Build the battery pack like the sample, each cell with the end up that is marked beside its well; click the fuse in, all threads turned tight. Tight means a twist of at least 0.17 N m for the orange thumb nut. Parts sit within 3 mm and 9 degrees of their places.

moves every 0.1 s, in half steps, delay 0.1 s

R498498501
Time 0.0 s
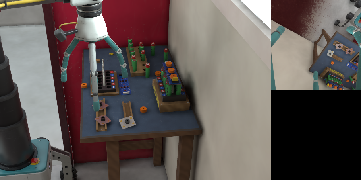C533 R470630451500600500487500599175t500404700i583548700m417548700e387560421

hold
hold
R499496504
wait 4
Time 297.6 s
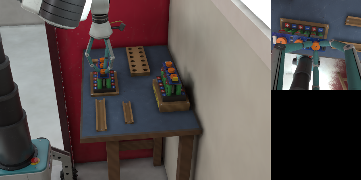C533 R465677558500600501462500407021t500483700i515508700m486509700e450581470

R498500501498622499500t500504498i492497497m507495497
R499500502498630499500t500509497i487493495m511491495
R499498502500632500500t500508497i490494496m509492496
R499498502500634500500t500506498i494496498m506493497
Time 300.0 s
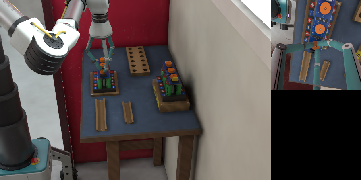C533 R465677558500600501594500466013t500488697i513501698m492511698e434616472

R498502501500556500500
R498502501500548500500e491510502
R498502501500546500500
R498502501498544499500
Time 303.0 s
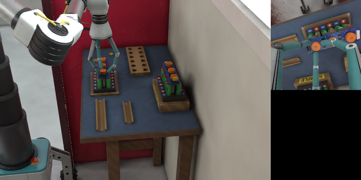C533 R465678558500600500564500577029t500479699i518510699m482510699e440606470

Rt500505500i496498500m504498500
Rt500505500i496498500m504498500
Ri496498500m501500500
Rt500504498i495497498m506496498
Rt500511496i485491494m516490494
Rt500519493i476486489m525485489
Rt500520492i475485488m526485488
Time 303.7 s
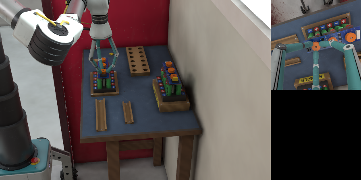C533 R465678558500600500564500577018t500486699i513508699m487509699e440606470

Rm524485489
Ri476485489
Rm524484489
R498496501500502500500t500519493
R498496501500508500500
R498496501500516500500
R497496503498524499500
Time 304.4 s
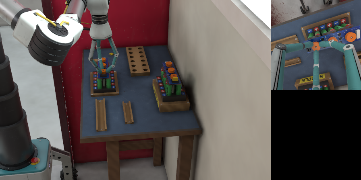C533 R465678558500600500567500574018t500486698i513508699m487509699e439606470

R497496503498530499500
R497496503500532500500m522482489
R497496503500534500500
R497496503500534500500i474488489m521480489
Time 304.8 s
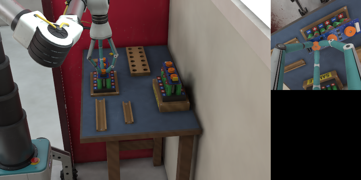C533 R465678557500600500580500561018t500485699i515506699m488510699e439608470

R497496503500530500500
R497496503500522500500i472490489m520481489
R497496503500516500500
R496496505500512500500i471492488m519481489
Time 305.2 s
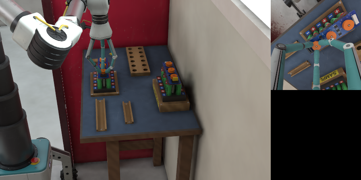C533 R465678557500600500588500548018t500486698i516505699m489509699e438609471

R496496505500512500500
R496496505500512500500i470493488m518480490
R497496503501512498500
R497496503501512498500
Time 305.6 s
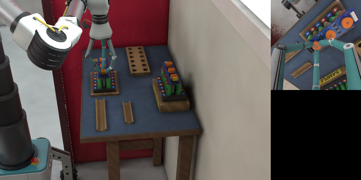C533 R465678557500600500591500542018t500486698i516506699m488508699e438610471

R497496503500512500500
R499496504500512500500
R499496504500512500500i469493488
R497496503500512500500
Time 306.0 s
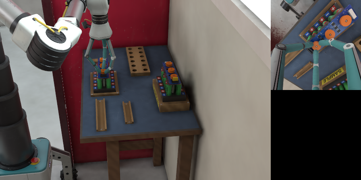C533 R465678557500600500593500536017t500486698i516506699m488507699e437610471

R497496503500512500500
R499496504500512500500
R499496504500512500500
R499496504500512500500t501518494i469494488m519482490
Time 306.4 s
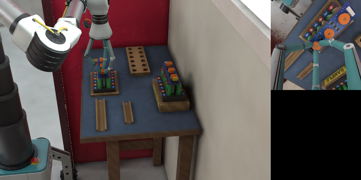C533 R465678557500600500595500530017t500486698i516506699m488507699e437611471

R499496504500512500500
R499496504500512500500
R499496504501512498500
R498498501500496500500
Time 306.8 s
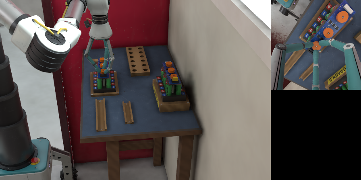C533 R465678557500600500597500524017t500486698i516506699m488507699e437612471

Rt501518493i468494487
hold
hold
hold
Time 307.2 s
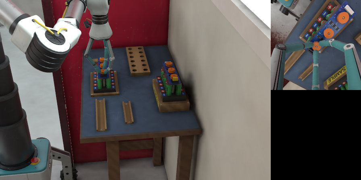C533 R465678557500600500596500528017t500486698i515508699m487507699e437611471

Rt501509497i484496495m510491496
Rt500499500i500499500m500500501
Ri501500500m499500500
Rt500499500i500501500m499500500
Rt500499500i500502500m498501499
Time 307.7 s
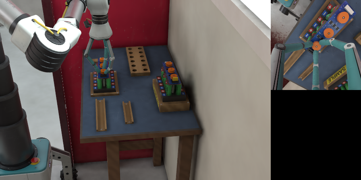C533 R465678557500600500596500527023t500483699i518508700m485508699e437611471

Rt500498500i501502500
Rt500496500i502502500m497501500
Rt500497500m497501500
Rt500498500m497502500
hold
R498490501m497502501
R498476501m497502501
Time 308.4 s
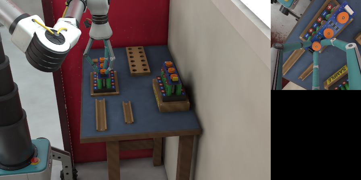C533 R465678558499600500596501527029t500480699i520510700m483510698e437611471

R498466508500484500500m497501501
R497464518500454500500t500499501i500501500m499500501
R496472530500424500500
R494484536500404500500t500499501m501500500
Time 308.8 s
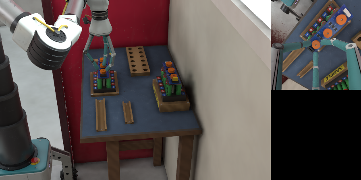C533 R465673559500600500591500541032t500479699i520510700m480511700e440608473

R496492538500396500500t500499500
R495498540501392498500
R495502540501392498500
R494510538500396500500e525476523
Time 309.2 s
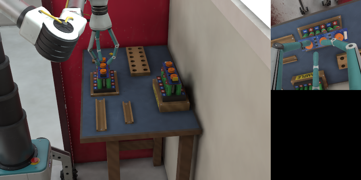C533 R464672565500600500550500587032t500478699i520511700m481511700e444605477

R494520529500416500500
R497530520500448500500
R497530510500476500500
hold
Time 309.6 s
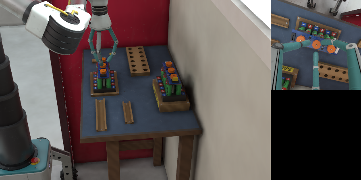C533 R464676570500600500507500600032t500478699i520511700m481511700e447604481

hold
hold
hold
Rt500505500i495498500m505497500
hold
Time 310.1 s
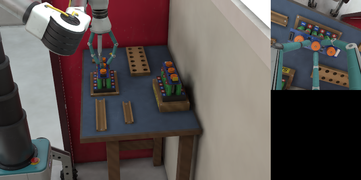C533 R464678570500600500505500600029t500479699i519510700m482511700e446604481

Rt500505500i495498500m505497500
Rt500505500i495497500m505497500
Rt500503499i496497498m505497498
Rt500509497i488493495m513492495
Rt500516494i480488491m521488491
Rt500518493i478487490m523486489
Rm522486490
R498498501
hold
